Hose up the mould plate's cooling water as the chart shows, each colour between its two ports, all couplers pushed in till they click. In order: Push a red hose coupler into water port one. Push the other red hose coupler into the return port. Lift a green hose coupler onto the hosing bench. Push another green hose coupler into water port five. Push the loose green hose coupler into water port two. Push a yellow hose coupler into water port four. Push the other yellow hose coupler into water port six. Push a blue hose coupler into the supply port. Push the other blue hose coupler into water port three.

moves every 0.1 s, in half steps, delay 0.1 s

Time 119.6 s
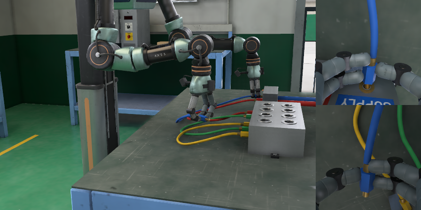C514 R532586538500600500566500575008t500484630i512507628m488511630e456536560 L608598663510599497523501597008t500516630i512495632m488487631e526532686

L520496494t500495498
L527496491
L531496491
L536494488
L537494490
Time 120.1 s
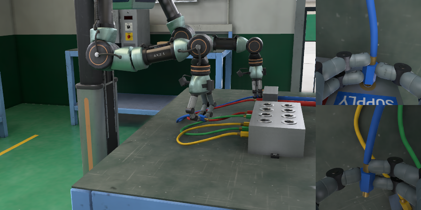C514 R532586538501600500566500575008t500484630i512507628m488511630e456536560 L610598662509600497523501597008t500516629i512495632m488487630e530530685

R506500499501500502500 L537494490
hold
hold
L526494493
L517494498
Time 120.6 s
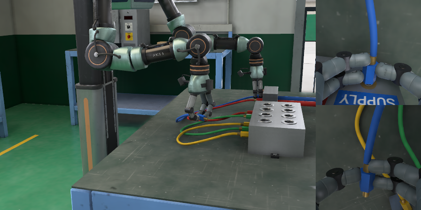C514 R531586539501600500566500575008t500484630i512507628m488511630e456536560 L610598662509600497523501597008t500516629i512495632m488488630e531530684

L507496501
L501496502
L500496500
L500496500
hold
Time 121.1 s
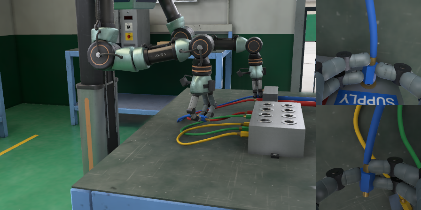C514 R533586538500600500566500575008t500484630i512507628m488511630e456536560 L610598662510599497523501597008t500516630i512495633m488487630e528531686

hold
hold
Lt500497498i500502497m500500499
L500498500t500501499i500493498m500496500
Lt500505500i500487498m500493500
Li500487498m500493500
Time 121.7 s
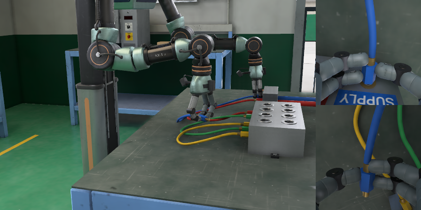C514 R532586538500600500566500575008t500484630i512507628m488511630e456536560 L610598662510599497523501597014t500517629i512489631m488484630e528531686

L498498501t500505501i500488499
Lt500502500i500495500m500498500
hold
hold
L497498504502508504500i500501500
L498496505505514509500t500495500i500503500m500503500
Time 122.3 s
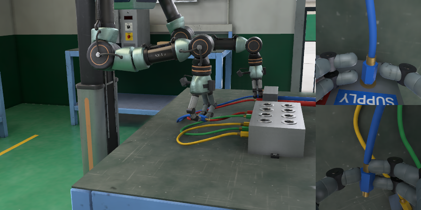C514 R532586538500600500566500575008t500484630i512507628m488511630e456536560 L610598662510599497523501597025t500522629i512479631m488480630e528531686

L500496504504512507500t500494500i500505500m500505500
L501496502502506504500i500505500
Lt500497500i500505500m500505500
Lt500498500i500505500m500505500
Lt500498500i500505500
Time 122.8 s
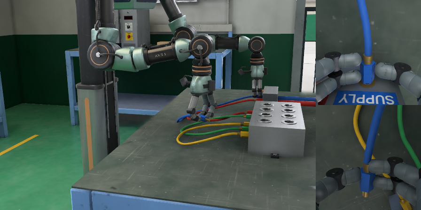C514 R533586538500600500566500575008t500484630i512507628m488511630e456536560 L610598663506600498530500595013t500516629i512485631m488485630e530530685

Lt500497500i500505500m500499500
Lt500501500i500505500
Li500505500
Li500505500
Li500506500
